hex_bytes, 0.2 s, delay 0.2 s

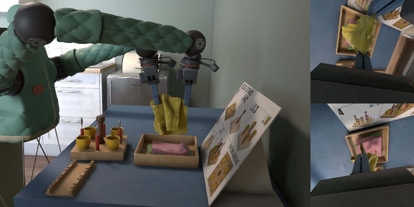R 117 225 1045, -6 100 1, -9 0 -100, 2. L 10 228 1057, 20 93 -31, -8 -30 -95, 2. Base. Camera 419, 0 22 98, 100 -2 0

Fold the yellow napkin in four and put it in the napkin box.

80095A7FF800800800F377E293D86B7D67F97F8FFF800800800
